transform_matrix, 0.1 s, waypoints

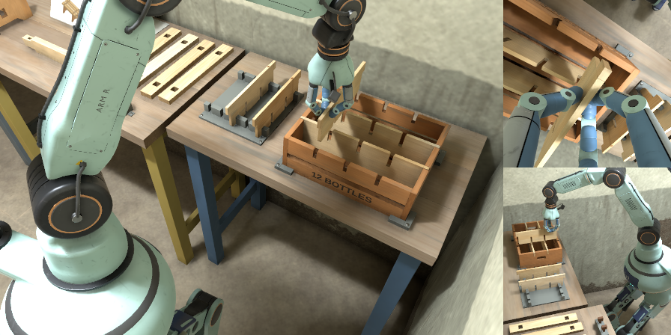R 396 -325 193, 2 -2 -100, 18 98 -2, 2, tips 0 -13 146, 6 5 144, -4 5 145. Base. Camera -308 -462 822, 59 27 -76, 39 -92 -3
matrix: -0.983 0.180 0.024 0.396 0.180 0.983 -0.025 -0.325 -0.028 -0.020 -0.999 0.193; gripper: 0.002; thumb: 0.000 -0.013 0.146; index: 0.006 0.005 0.144; middle: -0.004 0.005 0.145
base: 0.000 0.000 0.000

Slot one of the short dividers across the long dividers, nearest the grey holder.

matrix: -0.983 0.180 0.035 0.396 0.180 0.983 -0.023 -0.325 -0.038 -0.016 -0.999 0.187; gripper: 0.028; thumb: 0.000 0.013 0.129; index: -0.022 -0.012 0.118; middle: 0.025 -0.015 0.117
